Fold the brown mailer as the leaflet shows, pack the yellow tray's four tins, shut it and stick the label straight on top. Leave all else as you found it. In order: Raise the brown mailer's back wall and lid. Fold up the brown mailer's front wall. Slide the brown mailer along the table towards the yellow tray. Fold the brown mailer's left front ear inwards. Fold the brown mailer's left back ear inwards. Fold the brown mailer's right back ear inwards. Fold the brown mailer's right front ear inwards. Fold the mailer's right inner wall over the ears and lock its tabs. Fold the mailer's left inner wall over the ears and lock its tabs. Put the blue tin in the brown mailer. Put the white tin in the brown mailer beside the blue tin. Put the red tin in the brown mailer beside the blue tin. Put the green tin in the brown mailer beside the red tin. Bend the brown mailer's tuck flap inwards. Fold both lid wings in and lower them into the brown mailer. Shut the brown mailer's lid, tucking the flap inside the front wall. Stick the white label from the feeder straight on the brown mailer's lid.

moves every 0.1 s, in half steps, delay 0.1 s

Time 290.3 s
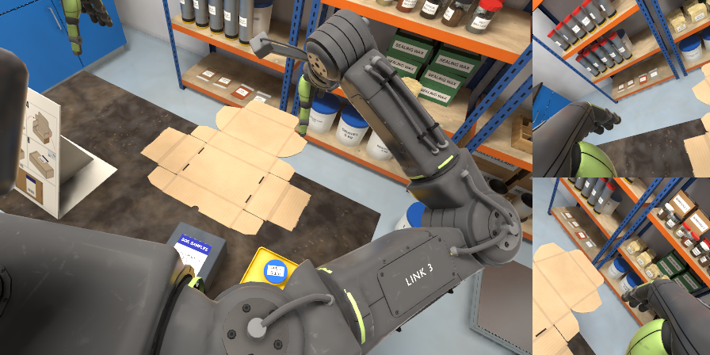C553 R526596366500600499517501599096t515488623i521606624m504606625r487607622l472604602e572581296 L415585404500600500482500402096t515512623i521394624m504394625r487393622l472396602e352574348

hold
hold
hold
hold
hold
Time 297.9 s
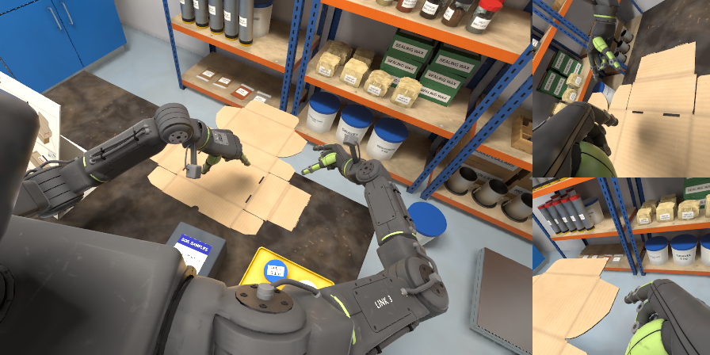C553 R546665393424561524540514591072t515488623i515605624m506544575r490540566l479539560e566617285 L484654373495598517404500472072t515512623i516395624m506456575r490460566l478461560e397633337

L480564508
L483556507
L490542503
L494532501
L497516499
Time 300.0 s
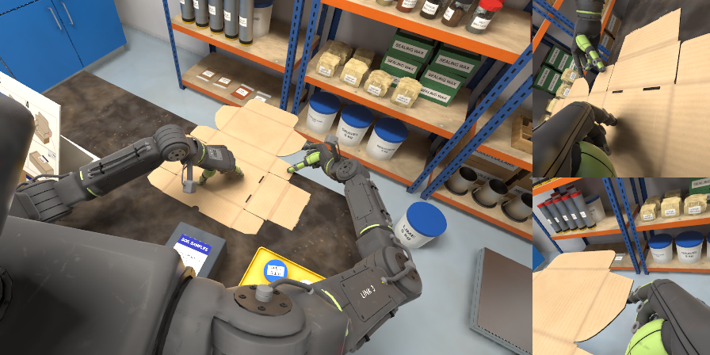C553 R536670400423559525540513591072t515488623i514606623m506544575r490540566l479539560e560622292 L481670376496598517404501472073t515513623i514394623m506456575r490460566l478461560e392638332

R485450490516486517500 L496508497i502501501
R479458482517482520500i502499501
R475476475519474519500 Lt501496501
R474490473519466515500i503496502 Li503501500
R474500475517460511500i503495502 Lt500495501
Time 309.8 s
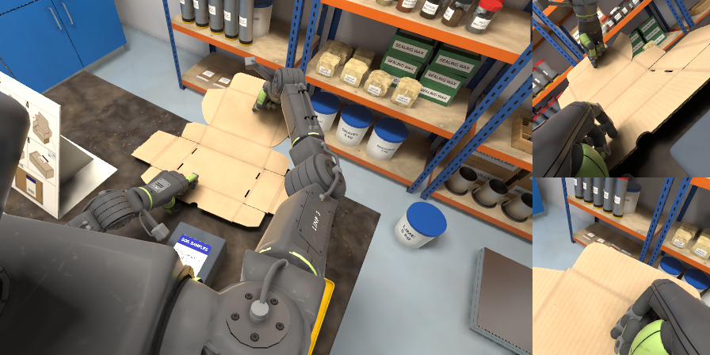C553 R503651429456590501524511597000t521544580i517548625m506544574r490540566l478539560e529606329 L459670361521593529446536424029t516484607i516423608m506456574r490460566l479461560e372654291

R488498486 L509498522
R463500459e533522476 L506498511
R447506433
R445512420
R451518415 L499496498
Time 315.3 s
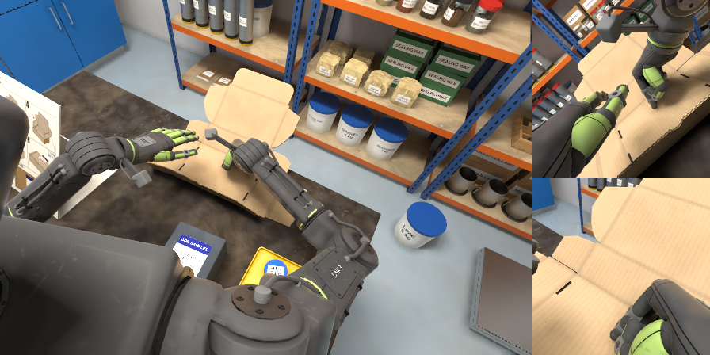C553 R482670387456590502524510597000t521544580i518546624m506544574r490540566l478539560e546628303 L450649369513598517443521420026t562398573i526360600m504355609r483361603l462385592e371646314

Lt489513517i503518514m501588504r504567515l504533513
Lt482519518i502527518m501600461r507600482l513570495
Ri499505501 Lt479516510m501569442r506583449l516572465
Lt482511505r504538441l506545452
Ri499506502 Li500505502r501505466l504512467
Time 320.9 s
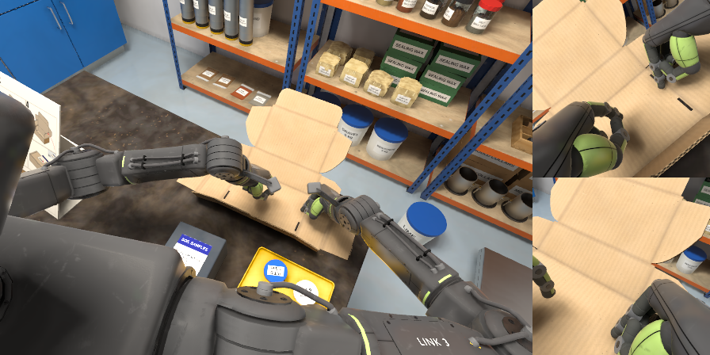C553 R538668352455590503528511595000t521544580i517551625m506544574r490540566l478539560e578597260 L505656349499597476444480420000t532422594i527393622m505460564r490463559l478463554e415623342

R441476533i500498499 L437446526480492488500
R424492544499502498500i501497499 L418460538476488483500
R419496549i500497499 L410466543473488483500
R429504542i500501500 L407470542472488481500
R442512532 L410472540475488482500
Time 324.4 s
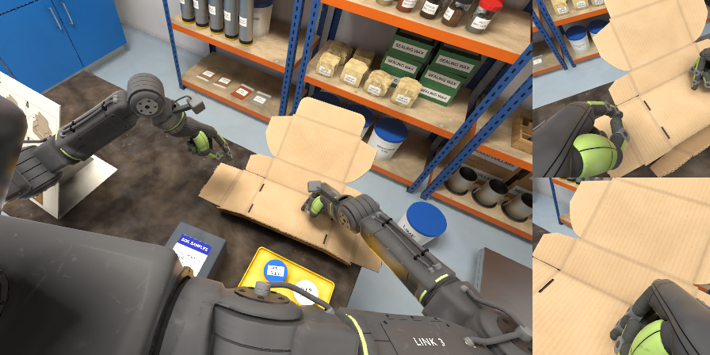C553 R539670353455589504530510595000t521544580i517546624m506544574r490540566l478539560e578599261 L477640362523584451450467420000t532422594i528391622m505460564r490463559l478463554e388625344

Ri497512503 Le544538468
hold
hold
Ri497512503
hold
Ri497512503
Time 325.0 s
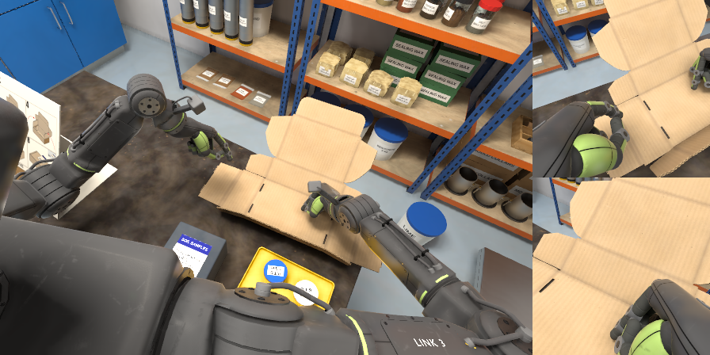C553 R539670353455589504530510595000t521544580i517547624m506544574r490540566l478539560e578599261 L477640362523584451450467420000t532422594i528391622m505460564r490463559l478463554e396633337

R503512494
R501512497i497513503 L496498500 B500500498
R496512502499498498500i497512503 L492498502 B499500496
R492512506499496498500i497513503 L487500505498498501500 B499499493
R488512511497496499500 L483500507498496501500 B498499491
R486512517497496499500i497514503 L481500510500494500500e490506494 B498499488
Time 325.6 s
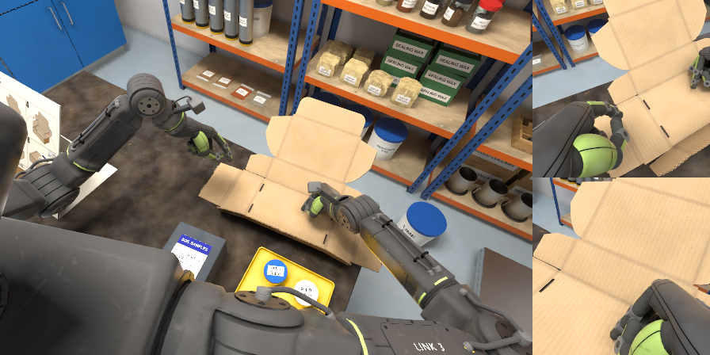C553 R539670353455589504529510595000t521544580i517546624m506544574r490540566l478539560e577601260 L476640362522584450450466421000t532422594i528391622m505460564r490463559l478463554e396633338

R482512521497494499500e494518526 L477498512502494499500 B497499486
R479512523498494497500i497515504 L473498513500494500500 B497498483
R475512526498494497500 L470498512500492500500 B496498481
R473512530497492499500i497516504 L467498515500492500500 B496498480
R472512531497492499500 L466498516500492500500 B496498479
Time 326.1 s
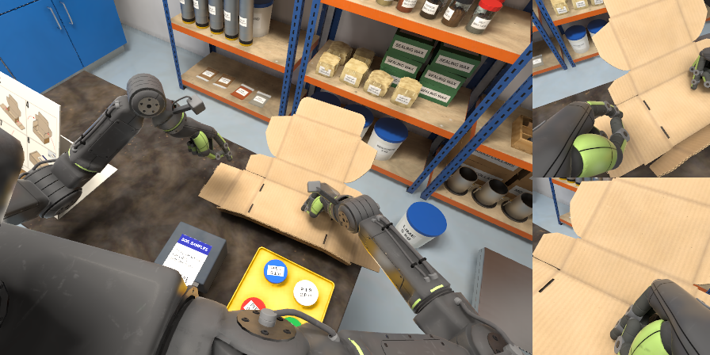C553 R539670353456590504530510595000t521544580i517547624m506544574r490540566l478539560e576605258 L476640362523584451450467420000t532422594i528391622m505460564r490463559l478463554e396634338

R471512533499492498500 L464500518500492500500 B496498478
R470512534499490498500 L464500519500492500500 B496498477
R469512536496490498500 L464498518500490500500 B496498477
R469512536496492498500 L463498517500490500500 B496498476
R469512535499492498500 L463500517500492500500 B495498477
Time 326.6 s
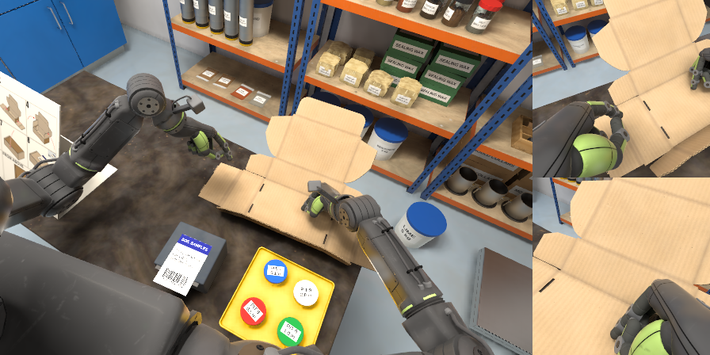C553 R539670353455589503529511595000t521544580i517547624m506544574r490540566l478539560e573612256 L476640362523584451450467420000t532422594i528391622m505460564r490463559l478463554e396635339

R471512535499492498500 L465498517500492500500 B495498478
R472512532499492498500 L467498516500492500500 B496498479
R473512530499492498500 L469498515500492500500 B497498479
R476512528499492498500 L472500516498492501500 B497498481
R481512524499492498500i497514503 L475500514500494503500 B497498483
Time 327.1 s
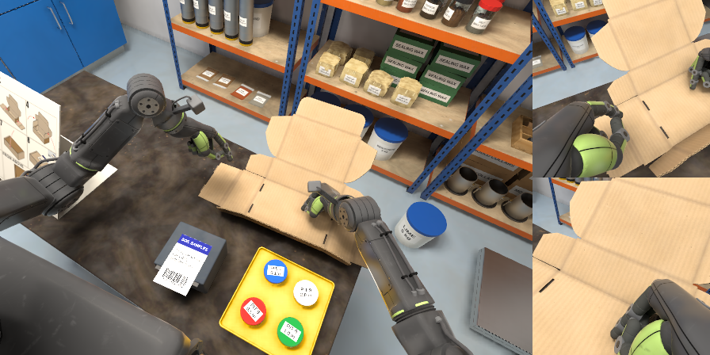C553 R539670353455589504530510595000t521544580i517548624m506544574r490540566l478539560e569617254 L477640362523584450449466421000t532422594i528391622m505460564r490463559l478463554e396635340

R483512520499494499500 L477498510501494501500 B497498485
R487512515497496497500i497515503 L481498509 B497499487
R490512510497496497500i497513503 L484498507500496500500 B498499490
R494512506 L489498505 B499499493
R497512503i498509503 L494498503500498500500 B499499495
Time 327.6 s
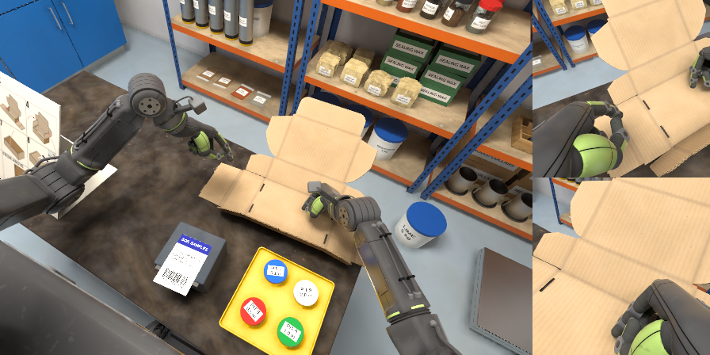C553 R539669353456590504530510595000t521544580i517550624m506544574r490540566l478539560e567619253 L477640362522584451449466421000t532422594i528391622m505460564r490463559l478463554e397635341

Ri498508502 L499500501
Ri498507502
Ri498506501
R504512493i499504501
Ri499503501
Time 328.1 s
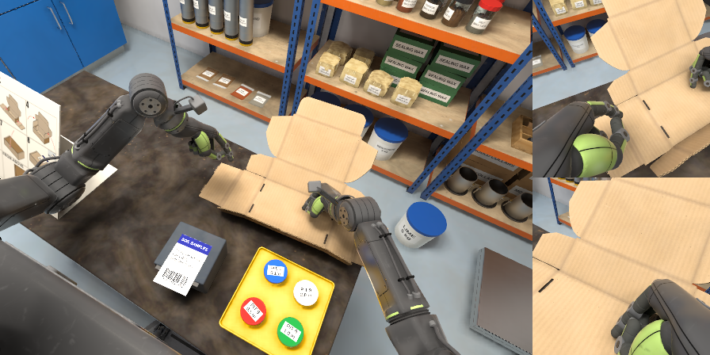C553 R539670353456590505530510595000t521544580i517549624m506544574r490540566l478539560e566619253 L477640362522584451449466421000t532422594i528391622m505460564r490463559l478463554e397635341

Ri499502501
Ri499501501
Ri499500500
Ri500499500
Ri500498500
R499498499500500500500i500498499 L497500494497498500500
R499506499i500499500 L480516469483492497500
R499516499i500497499 L462536439466482494500e442526461
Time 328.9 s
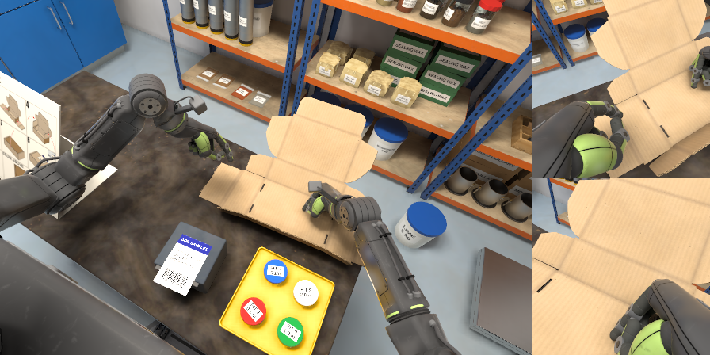C553 R539670353456590505530510595000t521544580i518545623m506544574r490540566l478539560e566619253 L477641361523583449450465421000t532422594i528391622m505460564r490463559l478463554e396635341

R499514496i499503501 L450548423458476494500e424530446
Ri499505502 L450548423458478494500
Ri499506502 L468530450470486496500
Ri499506502 L489510480
Ri499507502
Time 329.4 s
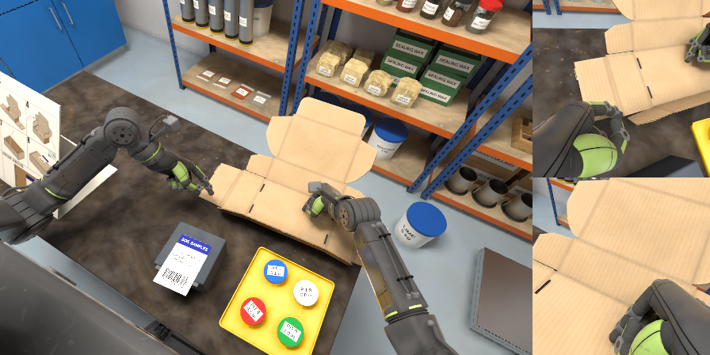C553 R540670354456590506530509595000t521544580i518542622m506544574r490540566l478539560e566619253 L467650344536562431461443428000t532422594i528391622m505460564r490463559l478463554e381643327

hold
R497512491i498508503
Ri498509504 L499498499500500500500
Ri499505503 L499504487
Ri498507503 L496518462
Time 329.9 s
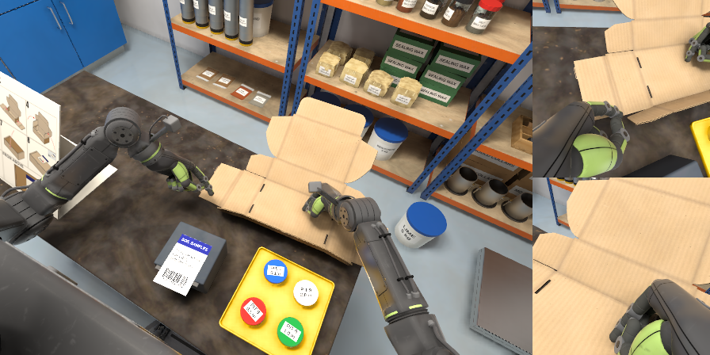C553 R540670354456590505530509595000t521544580i518543622m506544574r490540566l478539560e566619253 L467650344536562431461443428000t532422594i528391622m505460564r490463559l478463554e381643327

Ri499504502 L498526446
Ri499503501 L503524446
L514518458
Ri499502501 L530512468
L538504488
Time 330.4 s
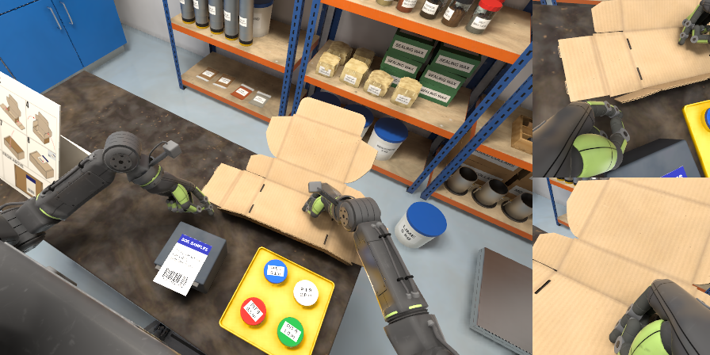C553 R540670354456590505530509595000t521544580i518542621m506544574r490540566l478539560e566619253 L470656332536562430461442428000t532422594i528391622m505460564r490463559l478463554e380647319

Ri500502501 L535496516
Ri500501501 L529490541
L526490553i500499500
Ri499501500 L526494550
L531494540i501498499
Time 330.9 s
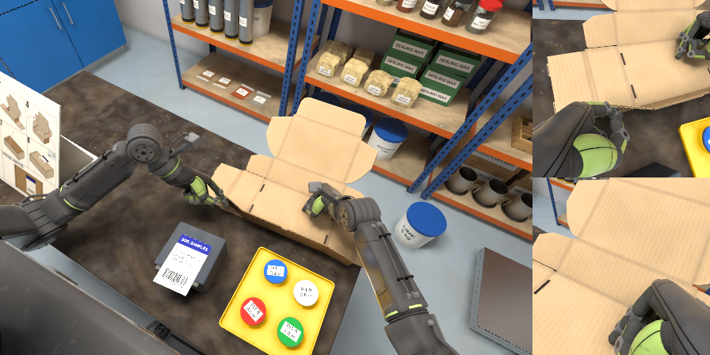C553 R540671354456590505530509595000t521544580i519540621m506544574r490540566l478539560e566619253 L478655340536562430461442428000t532422594i528391622m505460564r490463559l478463554e388646324

Ri499503501 L537492526
L542490512
L545488498
L548488486i501498499
L550492476
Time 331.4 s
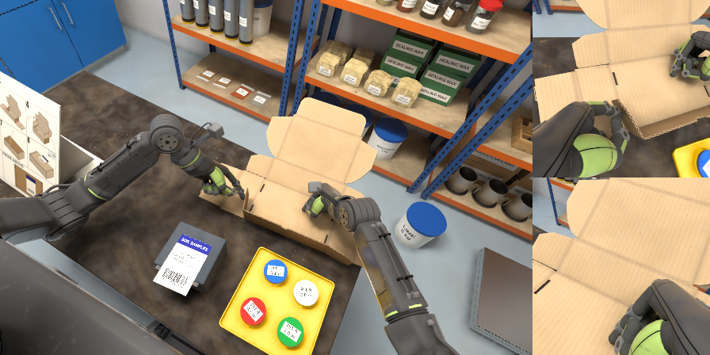C553 R540671354456590505530509595000t521544580i519540621m506544574r490540566l478539560e566619253 L490653344536562430461442428000t532422594i528390621m505460564r490463559l478463554e401644330

L547498468
Ri499502501 L540506461
L530512456i501500500
L519514456i501501501e500504492
L507516459e487502498
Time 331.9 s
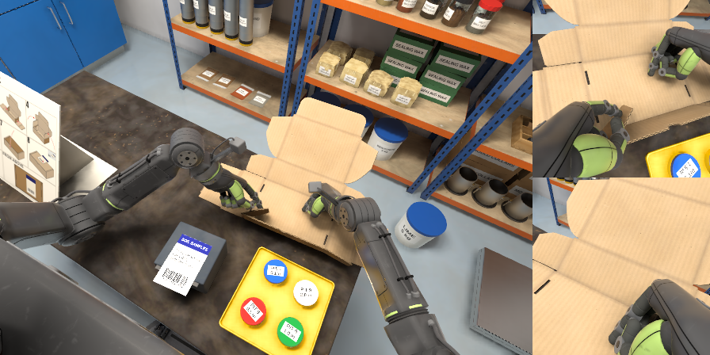C553 R540671354456590505530509595000t521544580i519540621m506544574r490540566l478539560e566619253 L499654335536562430461442428000t532422594i529389620m505460564r490463559l478463554e408646327

L497508480e489500503
L491492520i500502501
Ri499504502 L483478548i500501500
L468478553
L457486545i499501500
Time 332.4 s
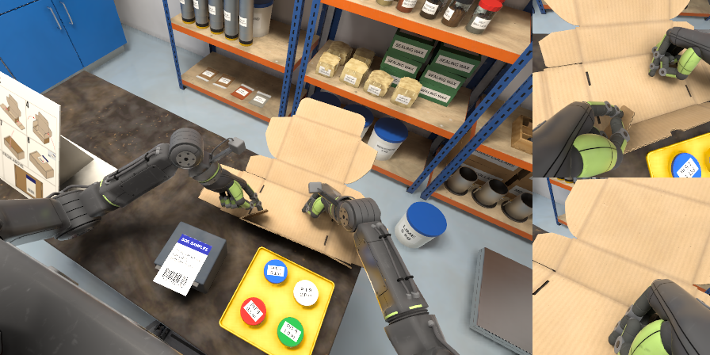C553 R540671354456590505530509595000t521544580i519539620m506544574r490540566l478539560e566619253 L498654337536562430461443428000t532422594i530390621m505460564r490463559l478463554e405644330

Ri499505502 L450494535i499500500
Ri499506502 L452494539
L457484562
L468480568
L484486538
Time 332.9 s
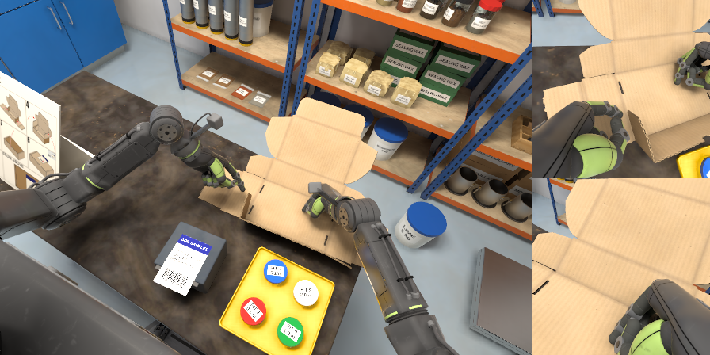C553 R540671353456590505530510595000t521544580i519540620m506544574r490540566l478539560e566619253 L485650353536562430461443428000t532422594i529390621m505460564r490463559l478463554e397639336

L496496510
Ri499504503
Ri499504502
Ri499502502 L490496501
L469492511
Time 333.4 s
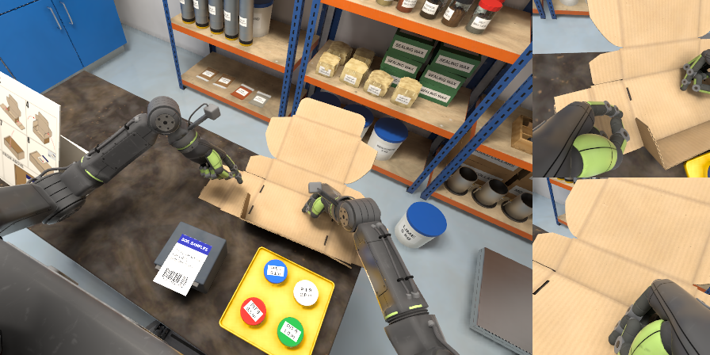C553 R540671353456590505530509595000t521544580i519539620m506544574r490540566l478539560e566619253 L484650354536562430461442428000t532422594i529390621m505460564r490463559l478463554e396639337

L464500524504492496500
Ri499502501 L484520538517476486500
L504538550526464480500
Ri499503501 L514544554530460479500
Ri499504501 L521542555524466482500
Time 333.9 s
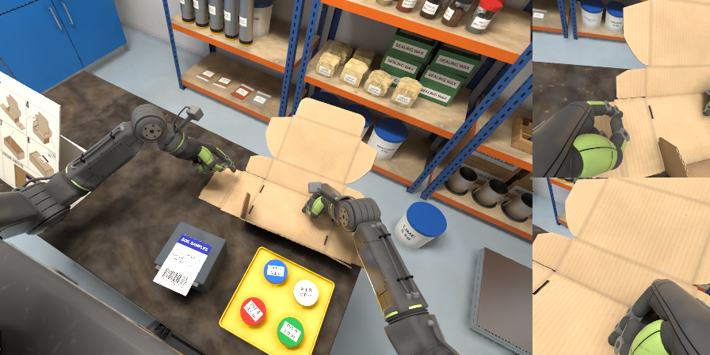C553 R540671353456590505530509595000t521544580i519538621m506544574r490540566l478539560e566619253 L482656366557566451473459413000t532422594i529390621m505460564r490463559l478463554e388643329

Ri499505502 L531536557513482490500
Ri499506503 L538532558
L543528556
L546522536
L549514507
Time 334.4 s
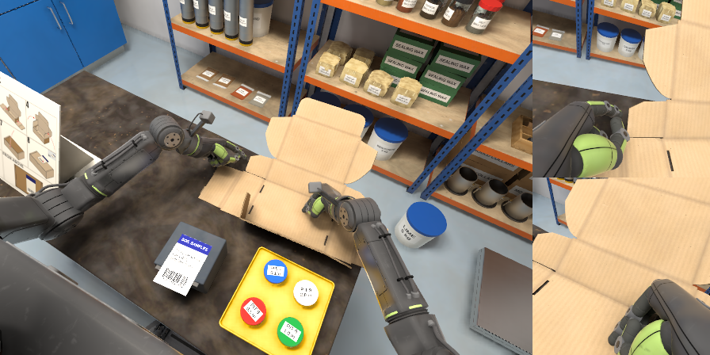C553 R540671353456590505530510595000t521544580i519538620m506544574r490540566l478539560e566619253 L492664380564566459478465409000t532422594i529390621m505460564r490463559l478463554e396644330

L541504485
Ri498507503 L517492475
Ri498508503 L499482473
L495480474
Ri498509503 L492478469500500500500
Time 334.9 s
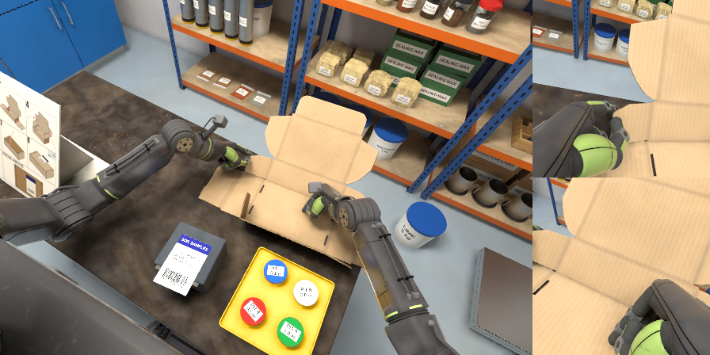C553 R540671353456590505530510595000t521544580i519539621m506544574r490540566l478539560e566619253 L497663376564566460479465409000t532422594i529389621m505460564r490463559l478463554e401645329

Ri498510504 L486474457i500502501
L485474450
Ri498509504 L492478452
L507480456i500502501
Ri498508503 L523480463
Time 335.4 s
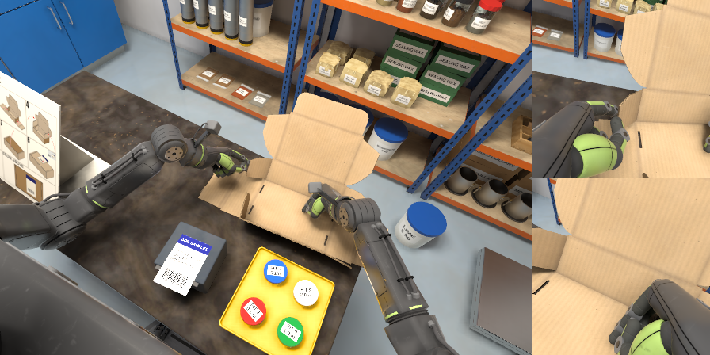C553 R540671353456590505530510595000t521544580i519540621m506544574r490540566l478539560e566619253 L495658365564566460479465409000t532422594i529389621m505460564r490463559l478463554e398647326

L536482471
Ri498507503 L544486476
L551492481i501502500e538494507
L554502483e532488516
Ri499506503 L552512491e525484523
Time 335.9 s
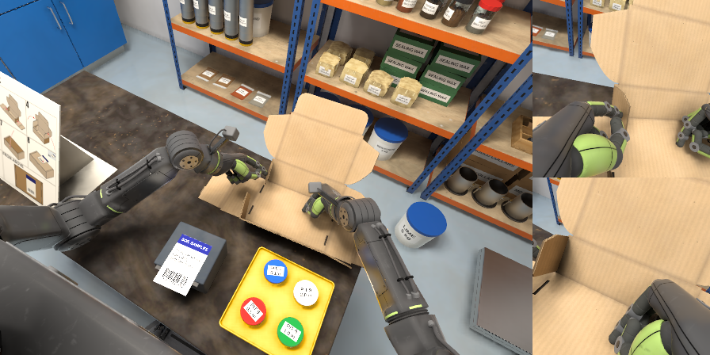C553 R540671353456590505530510595000t521544580i519540620m506544574r490540566l478539560e566619253 L508655358564566460479465409000t532422594i529391622m505460564r490463559l478463554e407646326

Ri499505503 L548522500e521484524
Ri499505502 L540526509e515482524
Ri499505502 L530526513e511484520
L510510507
L479484493
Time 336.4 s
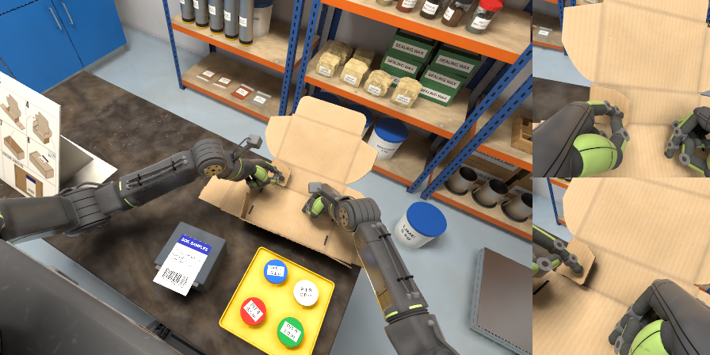C553 R540671354456590505530510595000t521544580i519539620m506544574r490540566l478539560e566619253 L518661359564566460478465409000t532422594i529392622m505460564r490463559l478463554e411643331

Ri499504503 L453466487
Ri499504502 L441466494i499499500
L439478504i499498500
L442490512
L445498507i500499500
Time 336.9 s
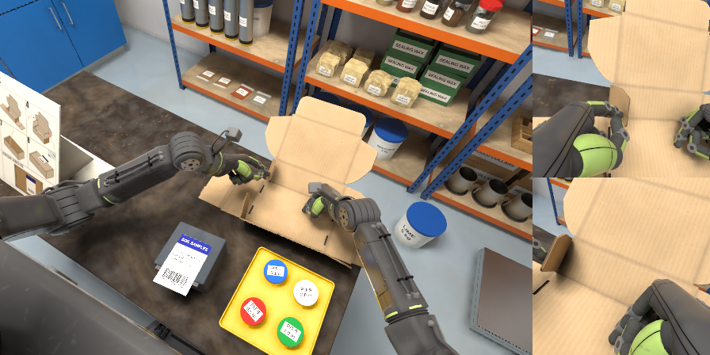C553 R540671353456590505530509595000t521544580i519539620m506544574r490540566l478539560e566619253 L505655359564566460479465409000t532422594i529390622m505460564r490463559l478463554e402643332

Ri499503502 L445498484
Ri499503502 L445496464
Ri499503502 L445496459e442502481
L455498466e452498485
L478498483
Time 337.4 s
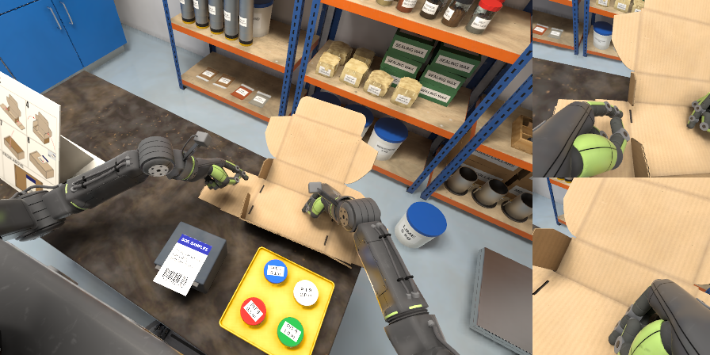C553 R540671353456590505530509595000t521544580i519539620m506544574r490540566l478539560e566619253 L490654353564566460479465409000t532422594i529390622m505460564r490463559l478463554e387643328

hold
hold
hold
hold
hold
Ri499504502 Le511514483
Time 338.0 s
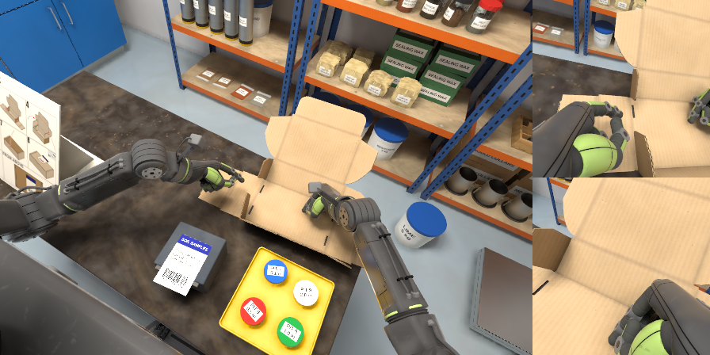C553 R540671353456590505530510595000t521544580i519538620m506544574r490540566l478539560e566619253 L489654352564566460478465409000t532422594i529390622m505460564r490463559l478463554e384643327

L499498499e524528465
Le533534454
Ri499505502 L500498497e537532452
Le529522466
Ri499505502 L499500499
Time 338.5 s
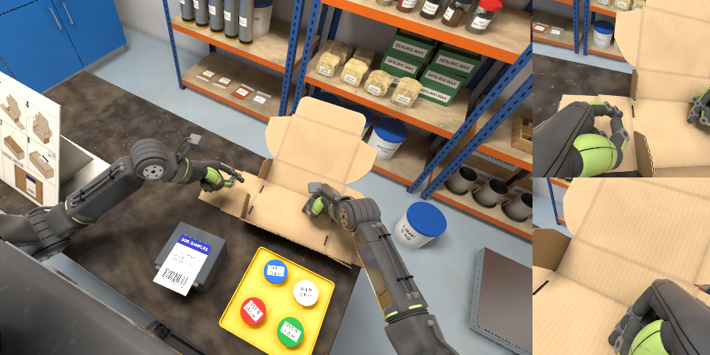C553 R540671353456590505530510595000t521544580i519539620m506544574r490540566l478539560e566619253 L489654352564566460478465409000t532422594i529390622m505460564r490463559l478463554e391649319

hold
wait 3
Ri499504502 Lt500502503m500500501
Lt499517517i498501501m500501515
Lt493550532i497503502m500487544r500499503l500500501
Lt488577527i496504502m500453558l500499503
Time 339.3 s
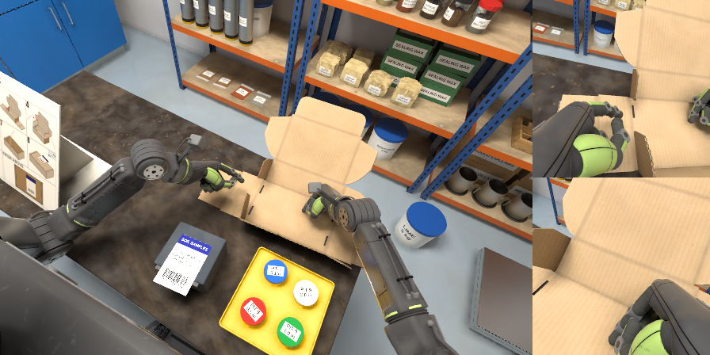C553 R540671353456590505530510595000t521544580i519538620m506544574r490540566l478539560e566619253 L489654352564566460479465409000t532425599i528390622m505461567r490463559l478463554e392650317

Lt486573512i497504502m501441545r500498506l501500503
Ri499503502 Lt488548498i498502501m501450519l501499504
Lm501472502
Lm500486500l500499502
Lm500492500r500499501
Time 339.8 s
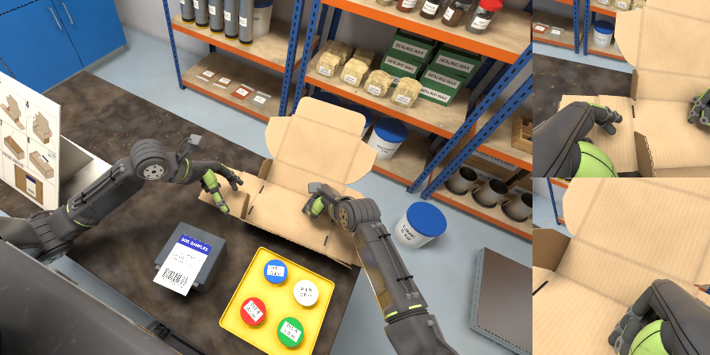C553 R540671353456590505530510595000t521544580i519538620m506544574r490540566l478539560e566619253 L489654352564566460479465409096t516510624i524394624m506401625r490461565l479462559e392650317

hold
Ri499505502 Lt500499501i500502501m500501500
R499484496 L506490506508516500500t500489502i500515502m500512500
R499446496i499506503 L514476517521538502500t500490502i500515501
R511418492503504503500i499505503 L517466526530554502500t500492501m500511500
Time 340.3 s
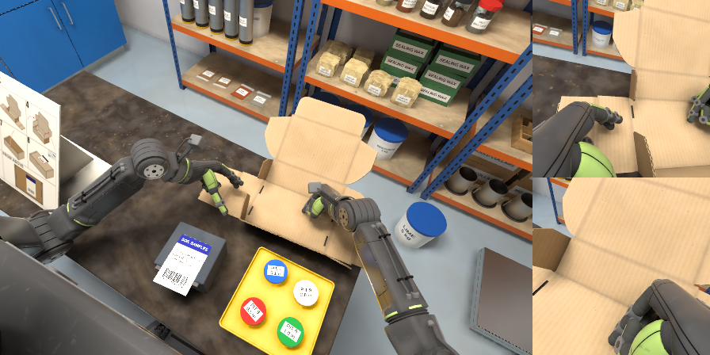C553 R539670353456590504530510595000t521544580i519540621m506544574r490540566l478539560e566619253 L489654352562567459475467409096t515510624i524398625m506397626r490460566l479461559e392650319

R528420480506512509500i499505503 L517464526533558502500t500496500i500501499
R551436464510522518500i499504502 L520464523533558502500i500500499m500504500
R571448450514532526500 L521464521533558502500t500497500i500501500m500502500
R584458443515538530500 L521464521533558502500i500502500
R587464443517538531500e515462407 L524464521533558502500t500491501i500505501m500505500r500500498l500499499
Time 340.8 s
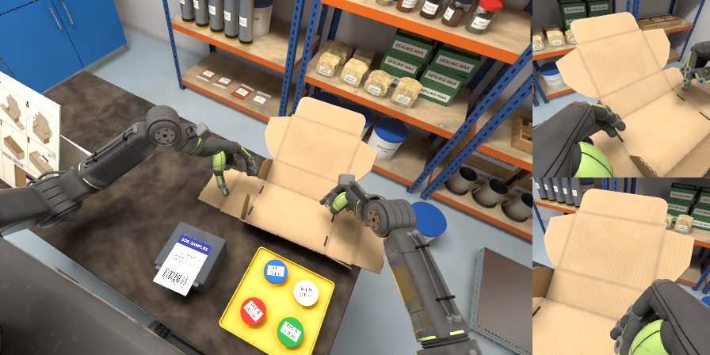C553 R550652347448583518544508590000t521544580i517547624m506544574r490540566l478539560e572612240 L494646359537581454431491428076t516500625i524409625m506409625r490460566l479461559e396639337

R587484457515530524500 L530468516533558502500t500498500i500501500m500502500r499500500l500499500
R586512477508518514500 L532476507534558500500t500493500i500503500m500504499r500500499l500499499
R585538495503508506500 L540488497533558502500t499503499i500497500m500497500r500500501l501500501
R583552508 L547498488533558502500
R561544508500500500500 L555504476533560502500
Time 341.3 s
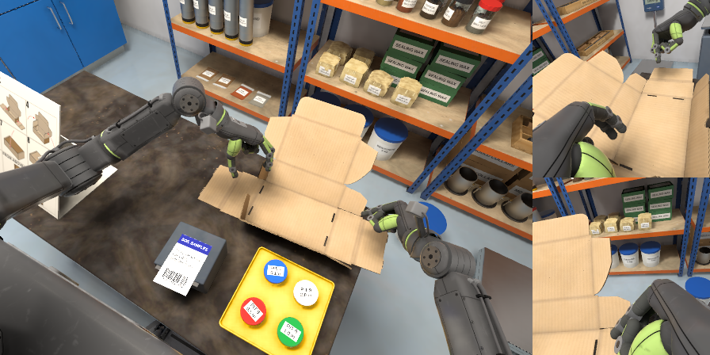C553 R573651339440570539562509578000t521544580i517548625m506544574r490540566l478539560e573608227 L502640362513594468404505474066t515493625i524412625m506412625r490460565l478460559e408627348

R527520502 L561508468533560502500
R503502497 L563514464533558502500
L560522467534558500500
L545536475525544500500
L527554485513522499500
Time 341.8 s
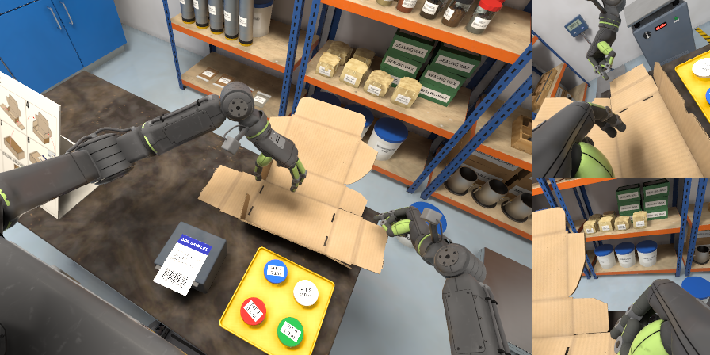C553 R582657340440570539562509578000t521544580i517548625m506544574r490540566l478539560e572612230 L520645355500600497406501534073t515497624i524410626m506409625r490460566l479461560e429618348

L511572494
L501584499
L496578499
L496560499
L497542500
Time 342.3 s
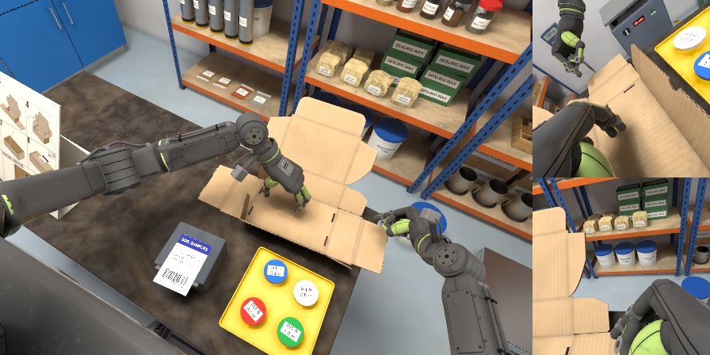C553 R582657340440570539562509578000t521544580i517548625m506544574r490540566l478539560e572612230 L522664354501600499408501539073t515497624i524410626m506409625r490460566l479461560e430625343

L497532500
L499520499
L496514499
Lt501499500
Li500499500
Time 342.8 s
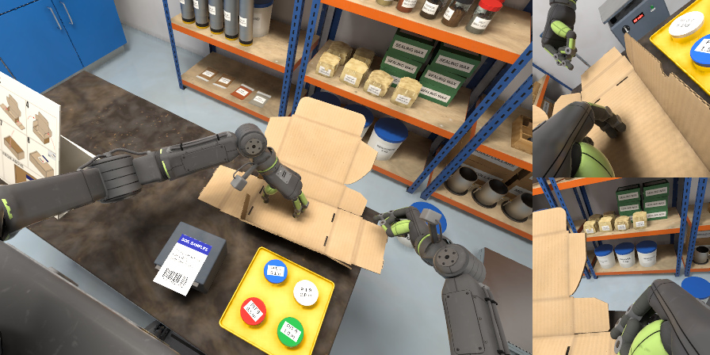C553 R581657340440570539562509578000t521544580i517548625m506544574r490540566l478539560e572612231 L523669354502600500408502539072t514498624i524410626m506411625r490460566l479461560e430626342

L494514500m500497501
L494514500500500503500
Lt501498501i500498500
R499496501 Lm500496501
R499496504
Li500499499
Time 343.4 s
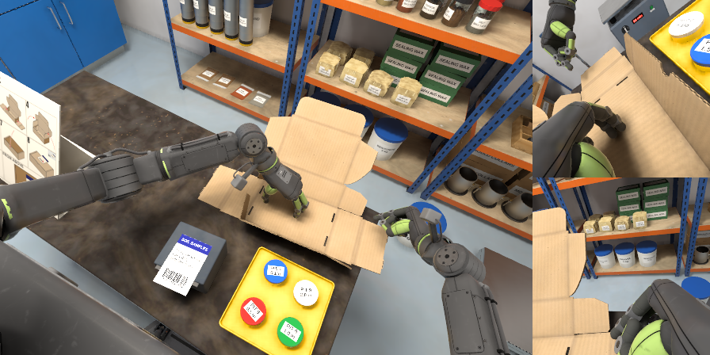C553 R582657340440570539562509578000t521544580i517548625m506544574r490540566l478539560e572612231 L523669354501600500408501539073t515498625i524409626m507411625r490460566l479461560e431626342

Lt500497500m500495501
R499498499
R501504504 Li500501500
R512526533 Lm499494501
R521546561
R519548577
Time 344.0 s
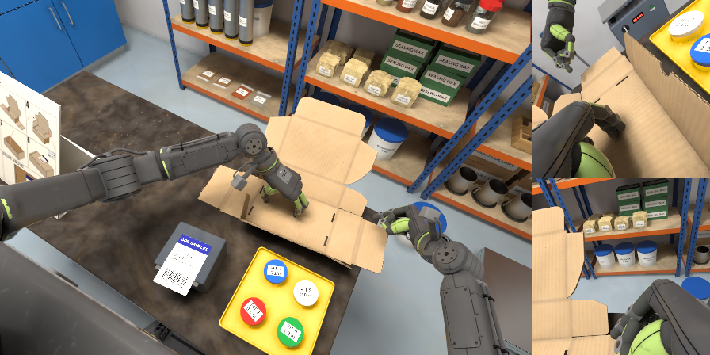C553 R583659343440570539562509578000t521544580i517548625m506544574r490540566l478539560e571614235 L523669354502600500408501539073t515498624i524409625m507410625r490460566l479461560e431626342

R508536576 Lm499494501
R480524562
R459512538 Lt500497500m499493501
R465494510
R479482490 Lm499494502
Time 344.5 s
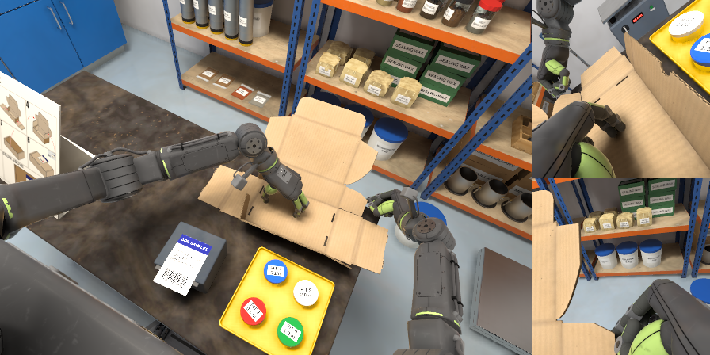C553 R580668360440570539561509578000t521544580i517548625m506544574r490540566l478539560e565620253 L523669354501600500408501539073t515498624i524409625m506409625r490460566l479461560e431626342

R486478480
R485478476e516484468
R482476464e519480453 Lt500496501
R475476455
R469480457
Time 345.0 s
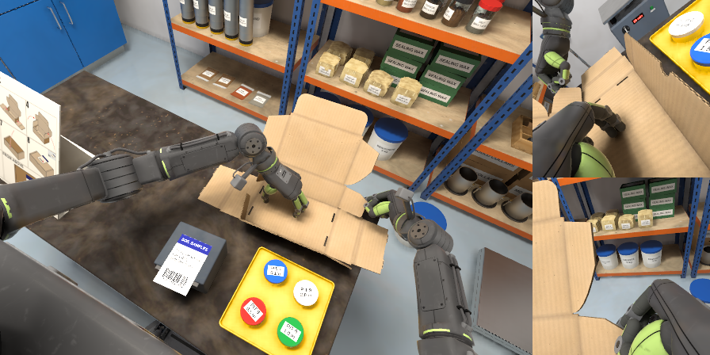C553 R577663354440570539562509578000t521544580i517549625m506544574r490540566l478539560e569617245 L523669354502600500408502539073t515498624i524409625m506409625r490460566l479461560e430626342

R463480471i500498499
R458480488
R453480501
R450484512i500497499
R449490522i501496499 Lt500496500
